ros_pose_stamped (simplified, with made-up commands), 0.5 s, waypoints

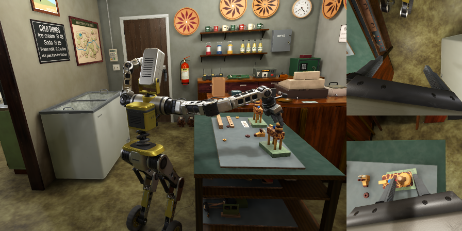R 162 -807 206, 33 -38 -86, -75 -66 0, 46. L 448 191 368, 0 0 -100, 0 100 0, 110. Base. Camera -1117 -907 635, 81 50 -30, 52 -86 -5
right_pose: {position: {x: 0.1618, y: -0.8069, z: 0.2064}, orientation: {x: 0.879, y: -0.400, z: 0.236, w: 0.109}}
right_gripper: {position: 0.0461}
left_pose: {position: {x: 0.4481, y: 0.1907, z: 0.3681}, orientation: {x: 0.000, y: 1.000, z: 0.000, w: 0.000}}
left_gripper: {position: 0.1100}
base: {forward: 0.0000, left: 0.0000, turn_left: 0.000}

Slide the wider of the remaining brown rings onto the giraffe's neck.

right_pose: {position: {x: 0.1565, y: -0.7732, z: 0.2289}, orientation: {x: 0.879, y: -0.400, z: 0.236, w: 0.109}}
left_pose: {position: {x: 0.4480, y: 0.1909, z: 0.3681}, orientation: {x: 0.000, y: 1.000, z: 0.000, w: 0.000}}
base: {forward: -0.0001, left: 0.0000, turn_left: 0.000}
